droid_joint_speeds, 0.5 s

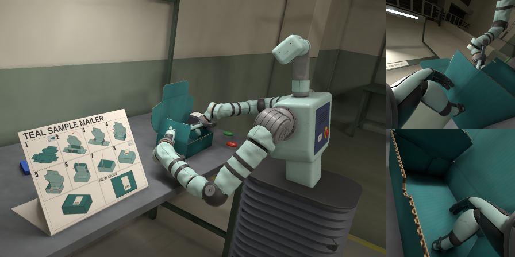R joints 68 45 -62 98 67 -63 58, 557 -55 794, -4 9 -100, 86 52 1, 71, tips 13 -4 104, 17 80 105, 4 80 103. L joints 25 31 -7 94 130 -52 -64, 548 134 862, 42 -74 -53, -26 46 -85, 43, tips 13 -11 104, 17 -65 105, 4 -68 105. Torso joints 180. Base. Camera -279 1415 1441, 47 -82 -32, -84 -53 14

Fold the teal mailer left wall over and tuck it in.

[0.00, 0.00, 0.00, 0.00, 0.00, 0.00, 0.00, 0.15, 0.000, 0.000, 0.000, 0.000, 0.000, 0.000, 0.000, 0.000, 0.000, 0.23, 0.04, -0.11, -0.23, 0.17, -0.31, 0.06, 0.43, 0.000, 0.000, 0.000, 0.000, -0.004, 0.000, 0.000, 0.000, 0.000, 0.000, 0.000, 0.000, 0.000]
